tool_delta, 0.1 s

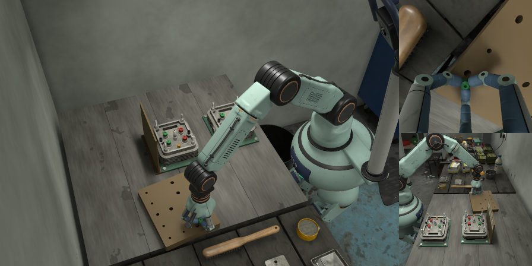R 11 1261 781, 1 100 0, -59 1 81, 12, tips 0 -14 131, 12 7 131, -12 7 131. Base. Camera 1287, 0 73 69, 100 -1 0

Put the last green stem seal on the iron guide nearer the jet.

R500500501500500500488t500505498i493497496m507496496 B500500500
